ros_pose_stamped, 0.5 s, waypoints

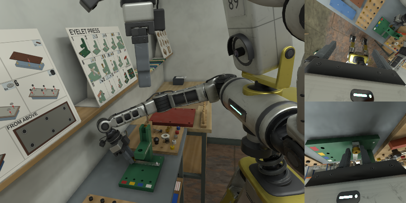R 480 -228 866, -50 5 -87, -10 -99 0, 29. L 377 147 1347, 0 0 -100, 0 -100 0, 110. Base. Camera 369 531 1429, -1 -94 -35, -100 4 -8
right_pose: {position: {x: 0.4801, y: -0.2280, z: 0.8664}, orientation: {x: -0.965, y: 0.051, z: 0.259, w: 0.011}}
right_gripper: {position: 0.0290}
left_pose: {position: {x: 0.3768, y: 0.1467, z: 1.3470}, orientation: {x: -1.000, y: 0.000, z: 0.000, w: 0.000}}
left_gripper: {position: 0.1100}
base: {forward: 0.0000, left: 0.0000, turn_left: 0.000}

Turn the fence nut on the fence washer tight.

right_pose: {position: {x: 0.4912, y: -0.2334, z: 0.8669}, orientation: {x: -0.964, y: 0.051, z: 0.260, w: 0.014}}
right_gripper: {position: 0.0280}
left_pose: {position: {x: 0.3761, y: 0.1472, z: 1.3471}, orientation: {x: -1.000, y: 0.000, z: -0.001, w: 0.000}}
